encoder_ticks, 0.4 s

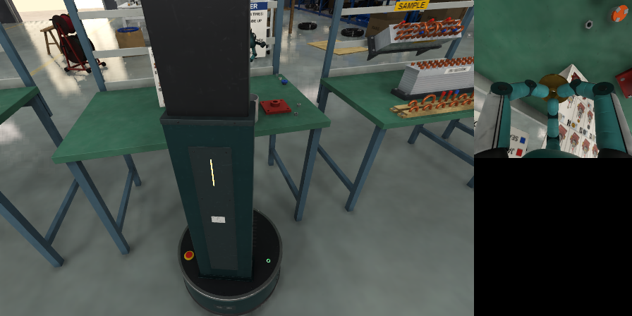R joints 1 51 84 -26 -104 -138, 636 -41 946, 7 12 -99, -59 81 5, 15, tips 0 -16 136, 14 8 136, -13 7 136. Torso joints 572. Base. Camera -669 -127 1328, 78 9 -62, 9 -100 -3
2063,2627,3003,1757,865,479,15,0,-16,136,14,8,136,-13,7,136,572,0,0,2048

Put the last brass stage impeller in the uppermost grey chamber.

2064,2628,3001,1758,866,479,0,0,-10,131,3,2,127,-2,1,129,572,-122,-2,2068
